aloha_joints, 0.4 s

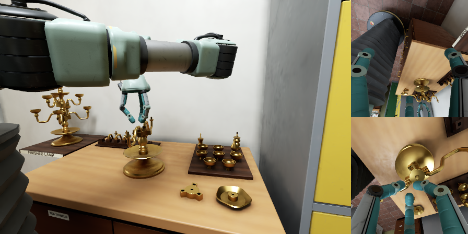R joints 108 88 -92 130 -126 131 -88, 296 -422 1094, -4 -1 -100, -10 -99 2, 21, tips 0 -19 147, 15 8 146, -16 9 147. L joints 89 30 -64 106 -116 125 40, 429 73 1153, -14 -28 -95, 99 4 -15, 142, tips 0 82 147, 71 -41 147, -71 -41 147. Torso joints 431. Base. Camera -272 -296 1198, 89 -42 -18, -43 -90 -2
[1.546, 0.529, -1.118, 1.846, -2.029, 2.177, 0.696, 1.00, 0.000, 0.082, 0.147, 0.071, -0.041, 0.147, -0.071, -0.041, 0.147, 1.887, 1.529, -1.603, 2.264, -2.197, 2.289, -1.543, 0.14, 0.000, -0.019, 0.147, 0.015, 0.008, 0.146, -0.016, 0.009, 0.147, 0.431, 0.000, 0.000, 0.000]

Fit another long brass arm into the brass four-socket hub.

[1.547, 0.529, -1.118, 1.845, -2.029, 2.177, 0.695, 1.00, 0.000, 0.082, 0.147, 0.071, -0.041, 0.147, -0.071, -0.041, 0.147, 1.800, 1.344, -1.576, 2.050, -2.180, 2.209, -0.790, 0.16, 0.000, -0.019, 0.147, 0.016, 0.009, 0.147, -0.016, 0.010, 0.147, 0.430, 0.000, 0.000, 0.000]
